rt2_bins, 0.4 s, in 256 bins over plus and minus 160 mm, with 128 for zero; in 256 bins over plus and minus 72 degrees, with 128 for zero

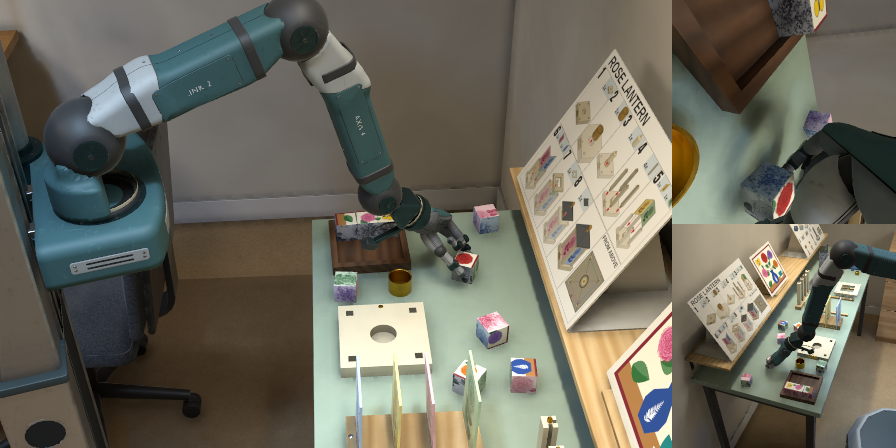R 666 7 31, 47 -54 -70, 59 78 -21, 36, tips 15 11 124, 15 81 125, 6 43 72. Base. Camera 107 -1202 1129, 20 77 -60, 96 -29 -4

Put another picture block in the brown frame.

0 128 128 133 128 128 128 158 128 128 128 128 128 128 128 128 129 128 128 128
